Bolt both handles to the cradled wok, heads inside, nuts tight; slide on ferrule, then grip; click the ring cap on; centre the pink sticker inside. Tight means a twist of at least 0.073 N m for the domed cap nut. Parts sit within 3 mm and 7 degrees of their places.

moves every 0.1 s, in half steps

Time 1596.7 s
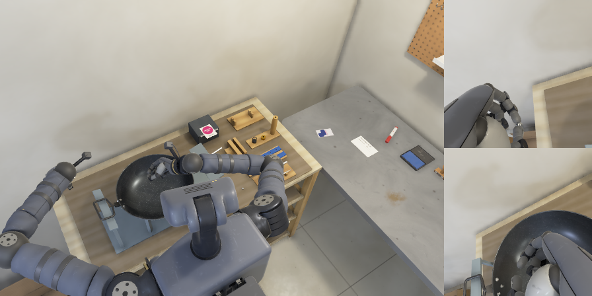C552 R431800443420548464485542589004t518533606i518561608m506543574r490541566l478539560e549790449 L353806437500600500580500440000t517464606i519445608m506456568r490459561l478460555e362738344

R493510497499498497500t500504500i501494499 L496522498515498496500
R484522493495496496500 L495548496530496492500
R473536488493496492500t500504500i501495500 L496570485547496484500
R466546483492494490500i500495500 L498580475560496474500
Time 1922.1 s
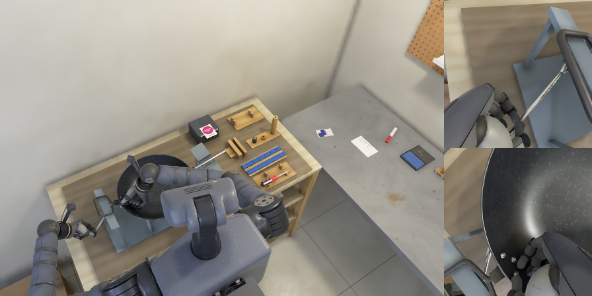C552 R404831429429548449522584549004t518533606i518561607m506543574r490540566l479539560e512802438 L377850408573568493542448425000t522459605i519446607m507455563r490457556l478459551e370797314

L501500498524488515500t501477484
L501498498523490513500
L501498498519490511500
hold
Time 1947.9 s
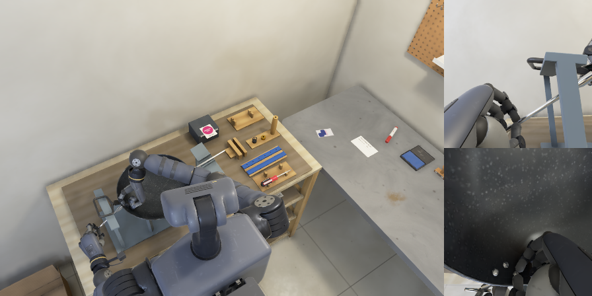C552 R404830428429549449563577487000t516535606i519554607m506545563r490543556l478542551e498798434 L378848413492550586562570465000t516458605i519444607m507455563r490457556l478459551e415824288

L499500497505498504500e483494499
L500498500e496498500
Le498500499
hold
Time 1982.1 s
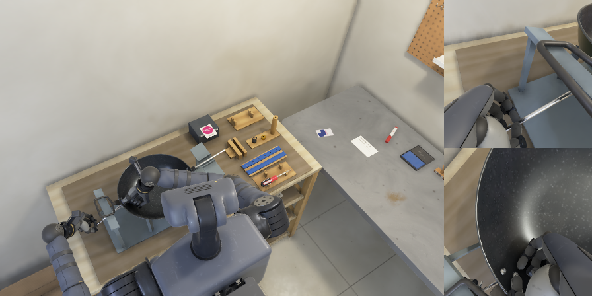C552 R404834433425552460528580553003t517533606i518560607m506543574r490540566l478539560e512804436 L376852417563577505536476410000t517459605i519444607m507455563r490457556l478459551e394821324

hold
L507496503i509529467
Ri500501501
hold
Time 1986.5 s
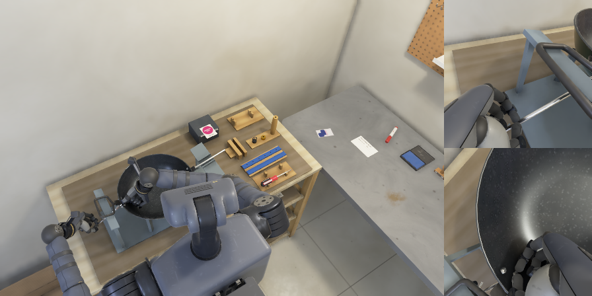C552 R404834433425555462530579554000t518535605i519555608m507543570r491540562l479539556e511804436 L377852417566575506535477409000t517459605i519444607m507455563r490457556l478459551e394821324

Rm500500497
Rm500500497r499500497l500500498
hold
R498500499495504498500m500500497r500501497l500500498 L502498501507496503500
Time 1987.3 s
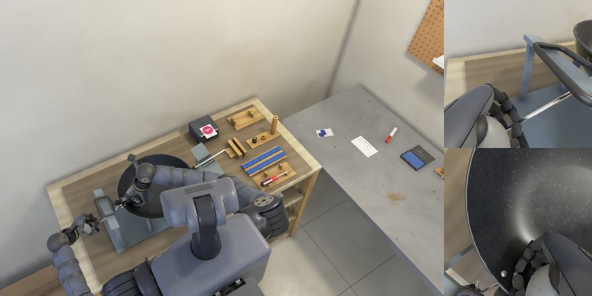C552 R404834433426555461541583539000t517535605i519555608m507544564r490541557l479540552e508802435 L377852418557578525546495411000t517459605i519444607m507455563r490457556l478459551e401825317

R499500497474516484500 L506498501531482518500
R498500499472516483500m500501499r500501499l500501499 L504498500530482516500e565524472
R496500498472516485500 L504498500530482516500
R496500498473516486500 L505500502531482518500
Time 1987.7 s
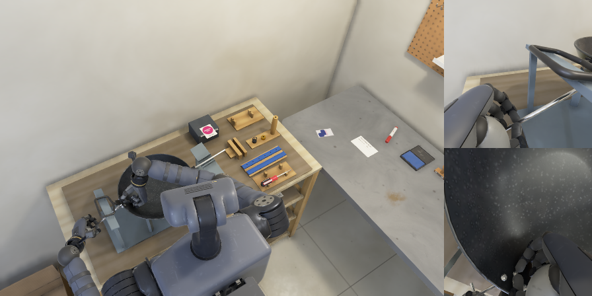C552 R404833433428555458554583516000t517536605i519555608m507545563r490542556l478541551e502801434 L377852418542576549556521420000t517459605i519444607m507455563r490457556l478459551e414830310

R496500498473516486500 L505500502531482518500
R496500498473516486500 L504498500532482517500
R497500497473516486500 L504498500532482517500
R497500497479512488500 L505498502530482516500e521500472
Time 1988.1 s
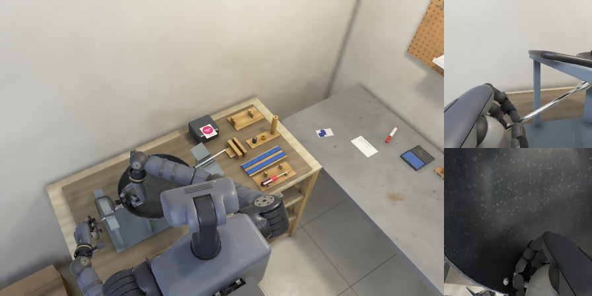C552 R404833432428554456563578494000t517535605i519555608m507545562r490542556l478541551e498799433 L376852419525567570562545435000t517459605i519444607m507455563r490457556l478459551e426832306

R497500497490506493500 L505500502528484515500
R497502497496502498500 L506500501528484517500
L504502500528482517500
R498502499 L504500502525484513500
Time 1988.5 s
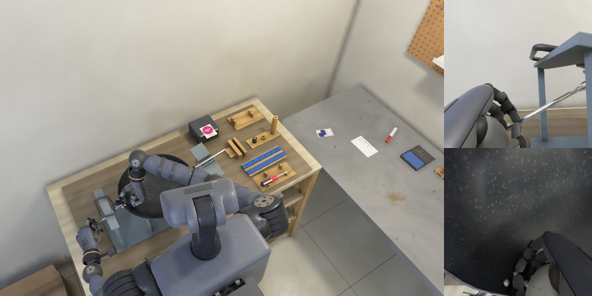C552 R404833432429554456565575488000t517535605i519554607m507545562r490542556l478541551e497799432 L376851419508553584562564454000t517459605i519444607m507455563r490457556l478459551e436834307

L504500502514490508500
hold
L502498501502500501500
hold
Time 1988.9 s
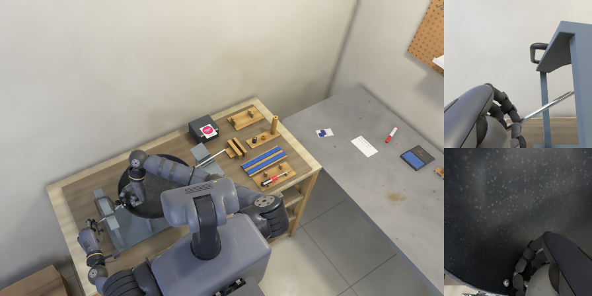C552 R404833432429554456565575488000t517535605i519554608m507545562r490542556l478541551e497799432 L376851419502548588562568461000t517459605i519444607m507455563r490457556l478459551e443834313

hold
hold
L503498503506496505500e517500516
L504500502516492509500e534500533
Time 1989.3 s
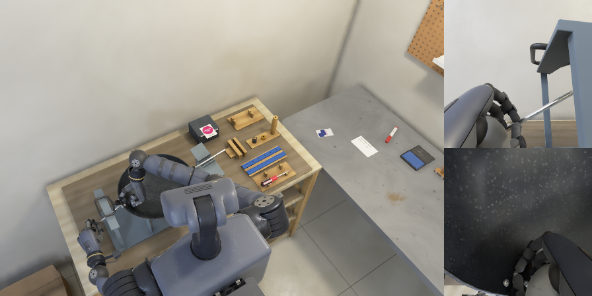C552 R404833432429554456565575488000t517535605i519554608m507545562r490542556l478541551e497799432 L376851420499545589561571465000t517459605i519444607m507455563r490457556l478459551e445834314

L505500502519490511500e536498538
L505500502517490510500
L503498503510494507500e519498522
hold
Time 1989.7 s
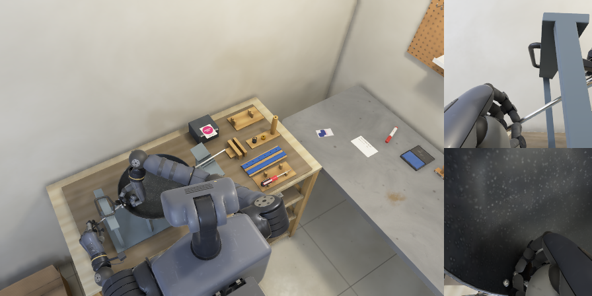C552 R404833432429554456565576488000t517535605i519554608m507545562r490542556l478541551e497799432 L376851420492536593559577476000t517459605i519444607m507455563r490457556l478459551e451834321

L504498502502500501500
L504498502
hold
L503498503498502499500
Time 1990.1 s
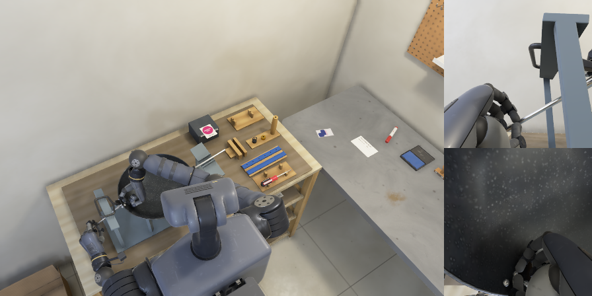C552 R404833432429554456565575488000t517535605i519554608m507545562r490542556l478541551e497799432 L376851420492535593559577476000t517459605i519444607m507455563r490457556l478459551e451834321

Rt503504499r500501500l500501500 L501496503487508494500e461502454
L501496503477514487500e419500413
L501496503472518483500
L503496503472518483500
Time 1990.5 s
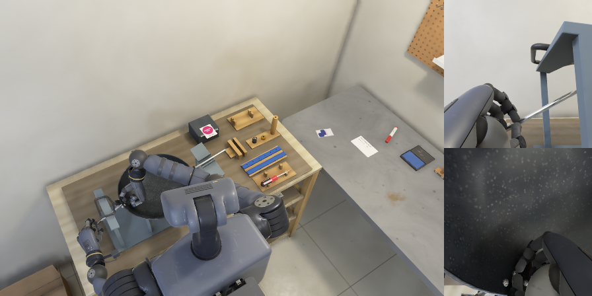C552 R404833432429554456565575488000t518535606i519554608m507545562r490543556l478542551e497799432 L376851420505550586562566458000t517459605i519444607m507455563r490457556l478459551e435833306

L505496504473518486500
L506496505473518486500
L509496504474518484500
L508498501472518483500
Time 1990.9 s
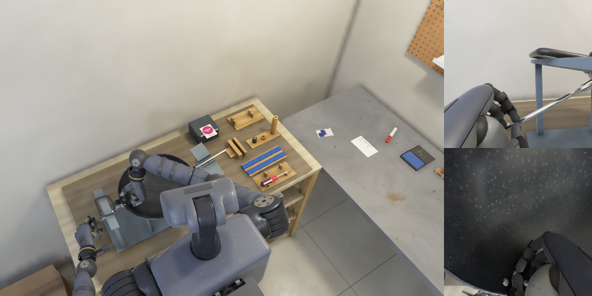C552 R405833432429554456565575488000t518536605i519555607m507545562r490543556l478542551e497799432 L376851420521564574562549439000t516459605i519444607m507455563r490457556l478459551e396818293

L508498501471518482500
L504498500470518484500
L503498497472518485500
L503496499473518486500
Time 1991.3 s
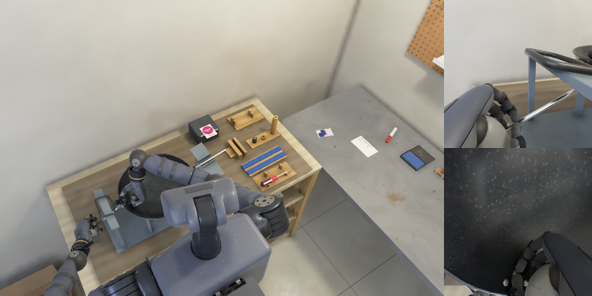C552 R405833432429554456564576488000t518535606i519554608m507545562r490543556l478542551e497799432 L378852420538574556558528423000t516459605i519444607m507455563r490457556l478459551e370793301

L496498498474516488500
L495500498476514489500
L496500498479512488500
L496500498477514487500
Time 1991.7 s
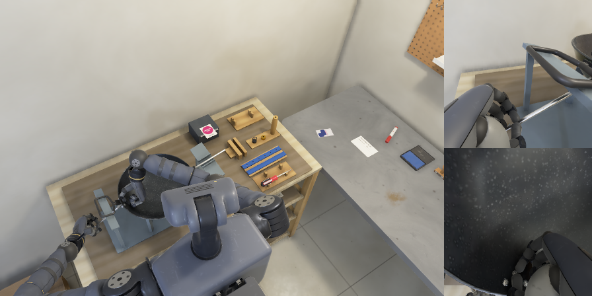C552 R404833432429554456564576488000t519535606i519554608m507545562r490543556l478542551e497799432 L378852419550578539552509415000t516459605i519444607m507455563r490457556l478459551e361776312

Rt500504498 L496502498473516486500
L496500500472518485500
L496500500472518485500
L496500500472518485500e501466562
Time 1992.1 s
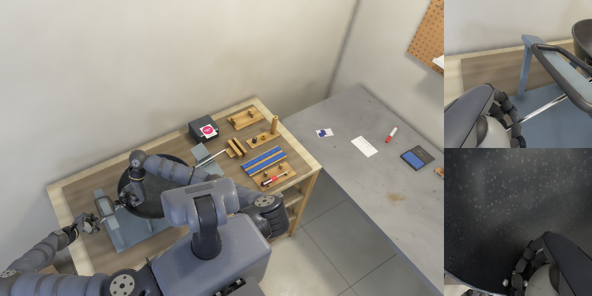C552 R404833432429554455564576488000t518535606i519554608m507545562r490543556l478542551e497799432 L378851418562577516540486410000t517459605i519444607m507455563r490457556l478459551e358761326

L496500500472518485500
L498500499473516488500e506492545
L499498502478514490500
L500500500483512490500e506516527
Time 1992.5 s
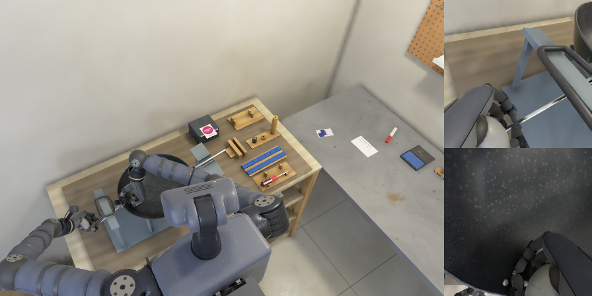C552 R404833432429554455565575488000t518535606i519554608m507545562r490543556l478542551e497799432 L378851417570571495528466410000t516459605i519444607m507455563r490457556l478459551e359759336

L502500501483512490500
L502502501492506494500e504518506
L500500500507498503500
L499502497516492509500e493512457
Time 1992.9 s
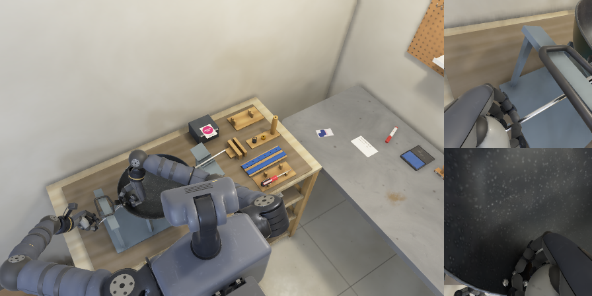C552 R404833432429554455565576488000t518535606i519554608m507545562r490543556l478542551e497799432 L378851417571570492526464410000t517459605i519444607m507455563r490457556l478459551e359762337

L501500498517490510500
Le497512472
L502500501495504496500e502518495
L502502501484510491500
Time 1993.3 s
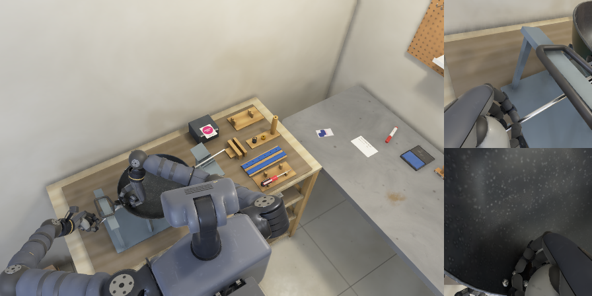C552 R404833432429554455565576488000t518535606i519554608m507545562r490543556l478542551e497799432 L378852417570571494527466410000t517459605i519444607m507455563r490457556l478459551e359765332

L499500502483510490500e507514527
L499500502493506497500
L501502498506498505500
L501500498511494505500
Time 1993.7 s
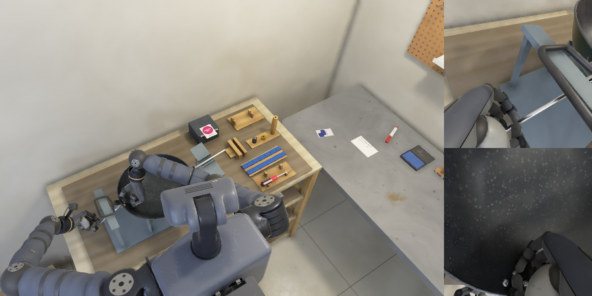C552 R404833432429554455564576488000t518535606i519554608m507545562r490543556l478542551e497798432 L378852417571570492526464410000t517459605i519444607m507455563r490457556l478459551e359767334

L501498498505496502500
hold
hold
L500500500502500501500
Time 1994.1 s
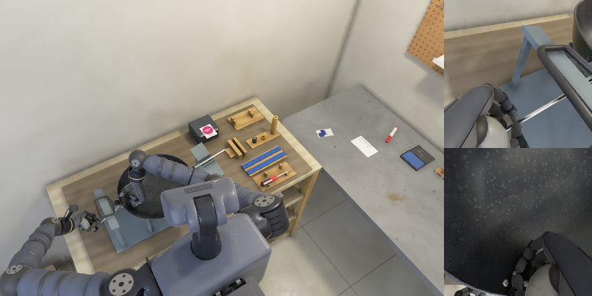C552 R404833432429554455564576488000t518535606i519554608m507545562r490543556l478542551e497798432 L378852417570571494527465410000t517459605i519444607m507455563r490457556l478459551e359766332

L500498500512494508500
L500498500522488514500
L500498500528484517500
L501498498528482517500
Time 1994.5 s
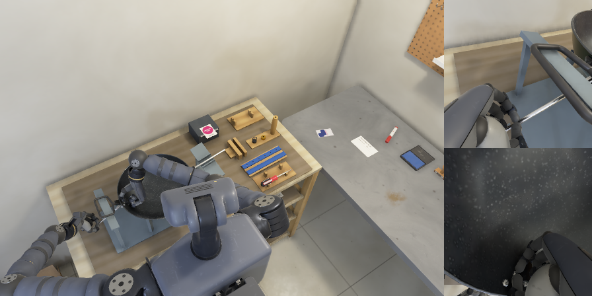C552 R404833432429554455565576488000t518535606i519554608m507545562r490543556l478542551e497798432 L378852418562577512538483409000t517459605i519444607m507455563r490457556l478459551e358766325

L501498498528482515500
L503500499528484515500
L503500499528484515500
L501500498528484517500
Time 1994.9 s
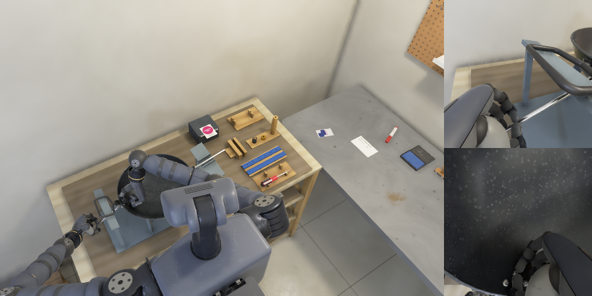C552 R404833432429554455565575488000t518535606i519554608m507545562r490543556l478542551e497798432 L378851418550579536550507414000t517459605i519444607m507455563r490457556l478459551e358769317

L501500498528484517500
L500500500528482515500
L503502499528482515500
L503502499528484515500
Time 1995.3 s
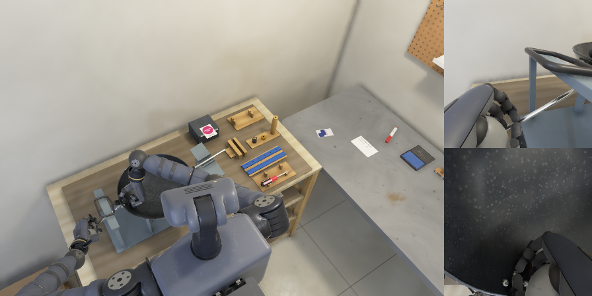C552 R404833432429554455565576488000t518535606i519554608m507545562r490543556l478542551e497798432 L377851419535574557559530425000t517459605i519444607m507455563r490457556l478459551e360775312

L502502501528484515500
L502502501528484517500
L500500500528482517500
L500500500528482515500
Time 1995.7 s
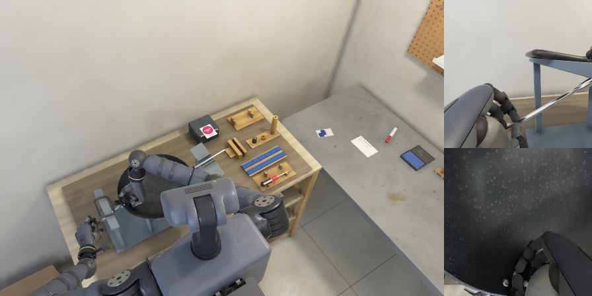C552 R404833432429554455565575488000t518535606i519554608m507545562r490543556l478542551e497798432 L377851420518563575562552441000t517459605i519444607m507455563r490457556l478459551e363782312

L503502499528484515500
Rt500504498 L503502499527484514500
L500500500516490509500
hold
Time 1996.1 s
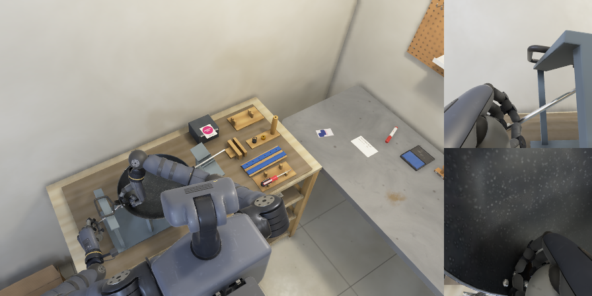C552 R404833432429554455565575488000t517535606i519554608m507545562r490543556l478542551e497798432 L376851420506553585562564455000t517459605i519444607m507455563r490457556l478459551e366789315

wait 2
Rt500502499i500498499
Rt499500500i500499500
R501500503t500498500i500502500
Rt500497500i500503500
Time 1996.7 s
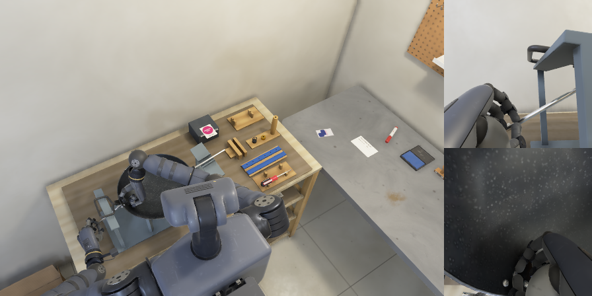C552 R404833432429554455565575488000t517535606i519554608m507545562r490543556l478542551e497798432 L377851420506553585562564455000t517459605i519444607m507455563r490457556l478459551e366789315

Rt500496500i499504500
L502500501
Ri500501500 L502500501493504497500
R502498501 L500500500483510490500
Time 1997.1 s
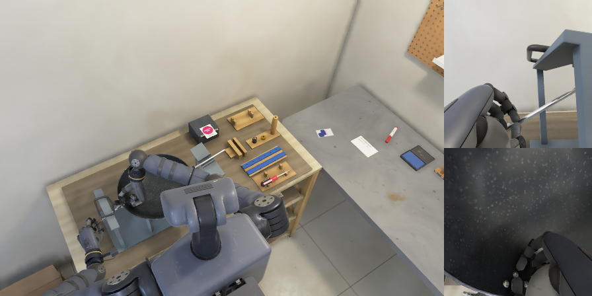C552 R404833432429554455565575488005t517531605i518558608m507545562r490543556l478542551e497798432 L377851420508554584562563453000t517459605i519444607m507455563r490457556l478459551e366789315

R502498501505496502500t501500500 L498498499473516486500
R503500499516490509500t501501500i500502500m500499503r500498502l500499502 L498498499470518484500
R503502499525486513500t500502500m500498507r500497504l500499503 L498498499470518484500
R502502501527484514500m500498507r500498506l501498505 L500498500472518485500
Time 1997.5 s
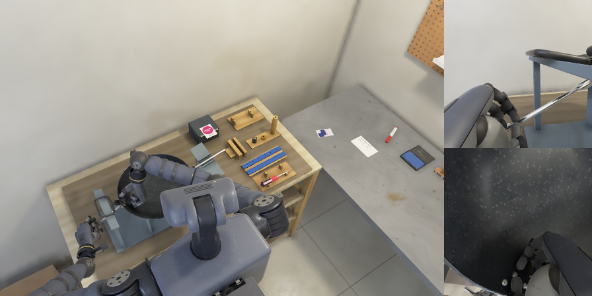C552 R404833432428555457561580501004t518532606i519559608m507544566r490541558l478541553e499800433 L377852419525568569562544434000t517459605i519444607m507455563r490457556l478459551e362781312

R500500500527484514500t500501501m500499507l501499503 L500498500472518485500
R500500500527484514500m500500505r500500503l501498504e524504511 L499498502470518484500
R500500500526484516500r500500502 L499498502470518484500
R502500501524484515500r500500502l501499503 L499498502470518484500
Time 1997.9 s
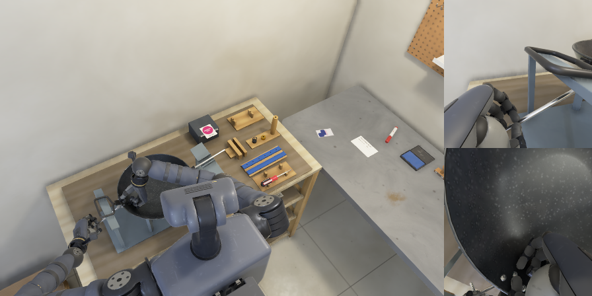C552 R404833433427555459550583524003t517533607i518560608m507543573r490540563l479539557e504801435 L378852419542577549556521420000t517459605i519444607m507455563r490457556l478459551e360774313

R502502501525484513500r500500502l500500502 L499500502471518482500
R500500500527484514500i500501500r500500502 L499500502472518483500
R500500500527484514500m499500501 L498500499472518485500
R500500500527486514500r500500501 L498498499470518484500
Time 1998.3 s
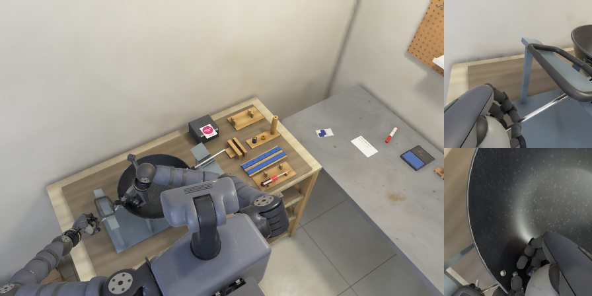C552 R404833433427555461537581545004t518533607i519561608m506543574r490540565l478539559e509803436 L378852418557578525545496411000t517459605i519444607m507455563r490457556l478459551e358767320

R500502500519488511500 L499498502470518484500
R502500501508494506500 L499500502470518484500
R500500500 L499500502470518484500
L499500502472520485500
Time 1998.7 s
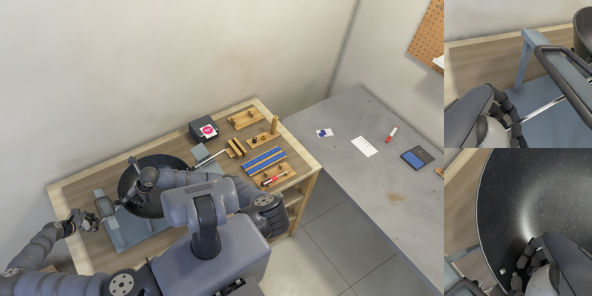C552 R405834433426555461530579554004t518533607i519561608m506543574r490540566l478539559e511803436 L378851418568573500531470410000t517459605i519444607m507455563r490457556l478459551e358764330

L499500502472520485500
L499500502470518484500e516524553
L502500501470518484500
R496500498 L502502501471518482500
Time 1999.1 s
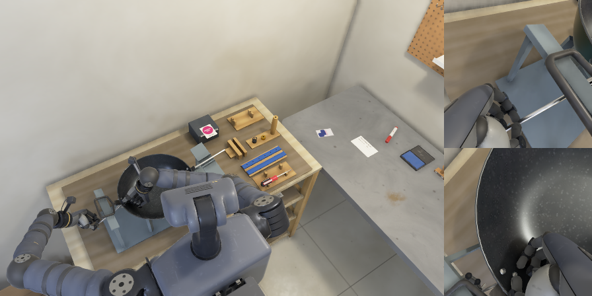C552 R404834433426555461530579554004t518533606i519561608m506543574r490540566l478539559e511804436 L378851417574562475514448416000t517459605i519444607m507455563r490457556l478459551e362769342

R496502498t500501500 L500500500479514488500
L503500499490508493500
hold
hold
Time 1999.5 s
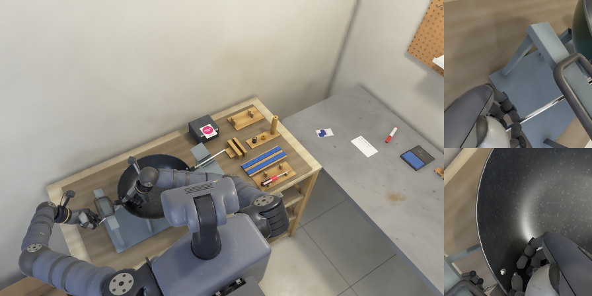C552 R404834433426555461530579554003t518534606i519561608m506543574r490540566l478539559e511804436 L378851417576554464505440421000t517459605i519444607m507455563r490457556l478459551e365771349

R499500497t500499500
hold
R499502497499500502500t500499501
Rt500499501
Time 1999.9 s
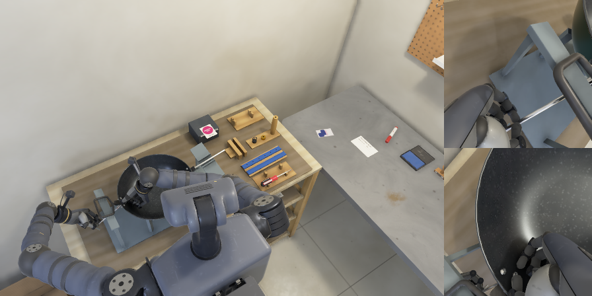C552 R404834433425554461529579554003t518534606i519561607m506543574r490540566l478539559e511804436 L378851417576554464505440420000t517459605i519444607m507455563r490457556l478459551e365771349

Ri499500500
R498500499
Rt499498501
hold
R498500499499500502500
hold
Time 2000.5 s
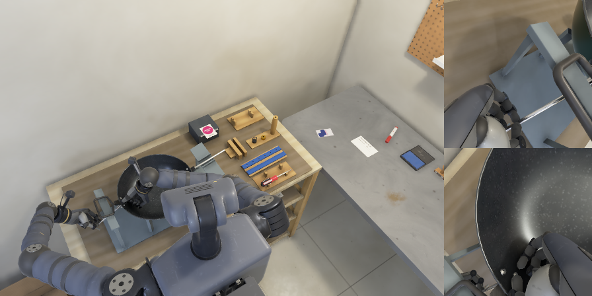C552 R404834433425553461529580553003t517533606i518561607m506543574r490540566l478539559e511804436 L378851417576554464505440420000t517459605i519444607m507455563r490457556l478459551e365771349

R499502497499498502500
hold
Ri500500501
Rt500499501
hold
Rt500504500i500495500
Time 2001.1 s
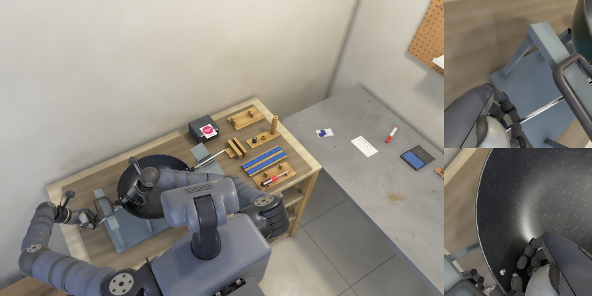C552 R404834433425552460528580553003t517533607i518560608m506543574r490540566l478539559e512804436 L378851417576554464505440420000t517459605i519444607m507455563r490457556l478459551e365771349

Rt500505500
Rt500502500
R498502499t500498500i500495500 Lt506479487i509529468
Rt500498500i501495500
Ri500497500
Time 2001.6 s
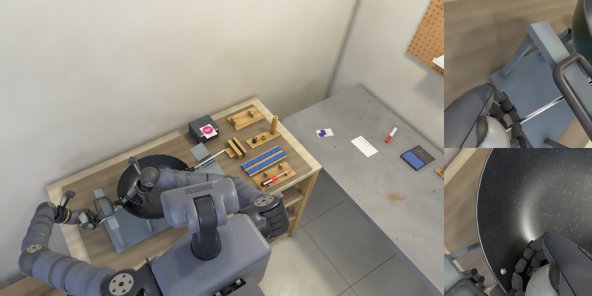C552 R404834433425552460528580553000t517534606i519554608m506543574r490540566l478539559e511804436 L378851417576554464505440420000t517459605i519444607m507455563r490457556l478459551e365771349

R498502499t500502499i500500499m500501500
Rt501505498i501498498m501500497r500500497l501500497
hold
Rt501505498i501496498m500500497r500500497
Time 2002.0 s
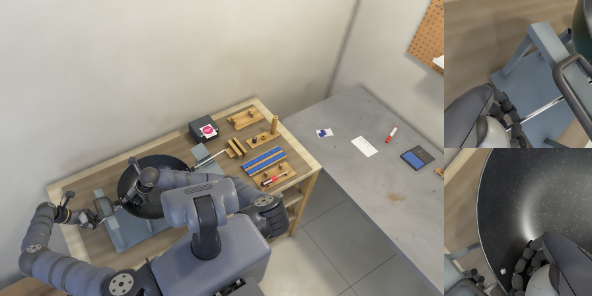C552 R404834432425552460528580553000t518535606i520554607m507543572r490540563l479539557e511804436 L378851417576554464505440420000t517459605i519444607m507455563r490457556l478459551e365771349

Rm500500497r500500497l501501497
Rm500500497
Rm500500497r500500497
Rm500500497r500500497l500500498
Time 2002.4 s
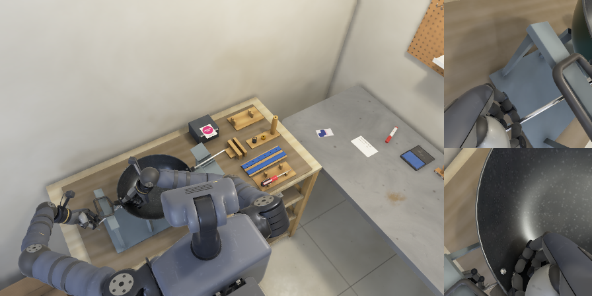C552 R404834432425552460527580553000t518535606i520553607m507543568r490540560l479540554e511804436 L378851417576554464505440420000t517459605i519444607m507455563r490457556l478459551e365771349

hold
R498502499493504497500m500500497r500501498l500500498e495494502 L500500500506496505500
R498502499483510490500 L500500500519490511500
R499502497478514486500 L499498497527484514500
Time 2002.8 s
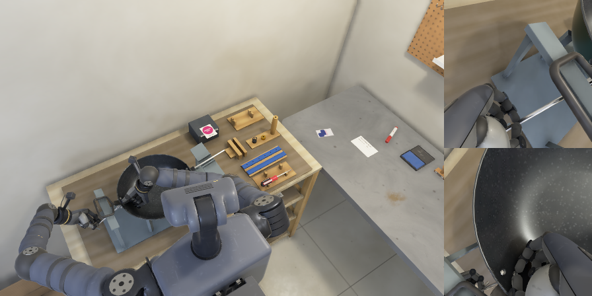C552 R404834432425552459532582547000t517535606i520553607m506543565r491541558l479540552e510803436 L378851417575559470510445417000t517459605i519444607m507455563r490457556l478459551e363770345

R499502497474516484500i500497499m500501498r499501499l500501499 L499498497528482517500
R499502497473518486500 L501498498529482518500
R498502499473518486500 L501500498530482516500
R498502499472516483500m500501500r500501499l500501499 L501500498530482516500e491490448
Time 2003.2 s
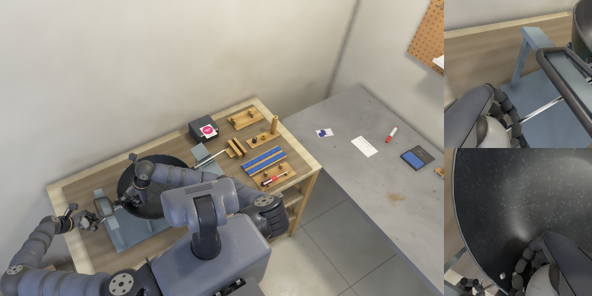C552 R404834432425552459545585527000t517535606i519553607m506544563r490542557l479541551e506803434 L378851417569572495528466410000t517459605i519444607m507455563r490457556l478459551e359767331

R498502499472516483500 L501500498529482518500
R498502499473516486500 L501500498529482518500
R500502500473516486500 L503500499528482515500
R500502500474516484500 L500500500528482515500
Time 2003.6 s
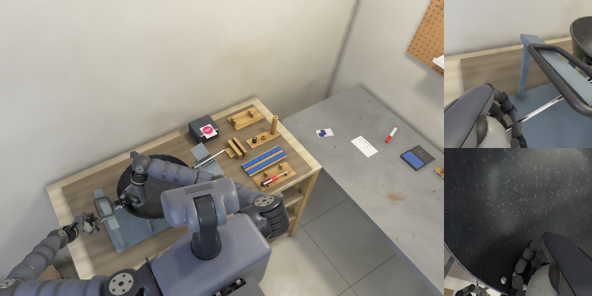C552 R404833432426552457556583504000t517535606i519553607m506545563r490542556l478542551e501801433 L378851418559578520543491410000t517459605i519444607m507455563r490457556l478459551e358767321

R498502499472516483500 L500500500530482516500
R498502499479512488500 L503502499529482518500
R500504500490506493500 L503502499529482518500
L503500499530482516500
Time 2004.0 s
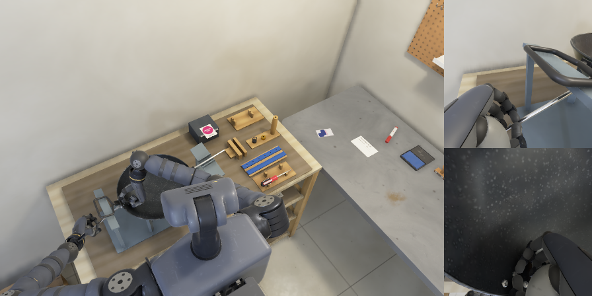C552 R404833432427552456562577488000t517535606i519553607m506545563r490542556l478542551e498800432 L378851419545578544554516417000t517459605i519444607m507455563r490457556l478459551e359771315

L503500499530482516500
L502502501528482517500
L502502501528482517500
Rt502506497i500498500r500501500 L502502501530482516500
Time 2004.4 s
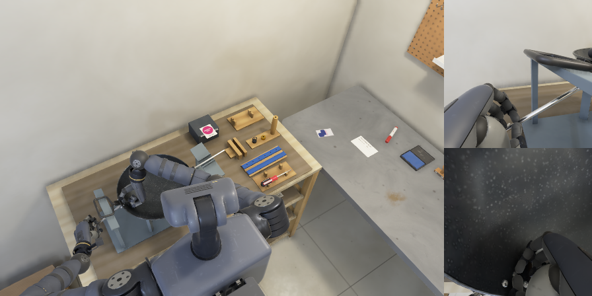C552 R404833432427552456563577487000t517535606i519553607m506545563r490542556l478542551e498799432 L377851419528571565561539431000t517459605i519444607m507455563r490457556l478459551e361778313

L502502501530482516500
L502502501529482518500
L502502501529482518500
L502502501523486513500
